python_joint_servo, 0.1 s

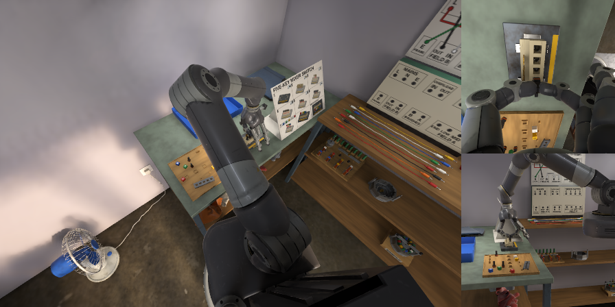R joints -22 57 -55 98 32 68 88, 595 -169 72, -8 -2 -100, -93 -36 8, 1, tips 0 -14 157, 30 95 176, 0 11 159, -30 100 175. Torso joints 770. Camera 20 135 830, 54 -18 -82, -31 -95 0
arm.servo_j([-0.386, 0.990, -0.961, 1.714, 0.559, 1.182, 1.541])
arm.gripper.move(0.001)
arm.move_thumb(0.000, -0.014, 0.157)
arm.move_index(0.030, 0.095, 0.176)
arm.move_middle(0.000, 0.011, 0.159)
arm.move_ring(-0.030, 0.100, 0.175)
torso.move(0.770)

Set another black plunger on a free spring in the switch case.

arm.servo_j([-0.379, 0.982, -0.954, 1.726, 0.581, 1.165, 1.528])
arm.gripper.move(0.000)
arm.move_thumb(0.000, -0.011, 0.156)
arm.move_index(0.030, 0.095, 0.177)
arm.move_middle(0.000, 0.005, 0.156)
arm.move_ring(-0.030, 0.099, 0.175)
